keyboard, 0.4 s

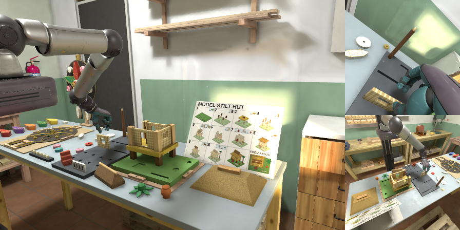R -379 351 1207, 5 100 5, 61 -6 79, 25, tips 15 27 124, 24 67 126, 6 67 125, -10 41 66, -22 39 60. Base. Camera 455, -1 23 97, 100 4 0

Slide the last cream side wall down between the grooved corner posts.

> a3 f29 w2 q1
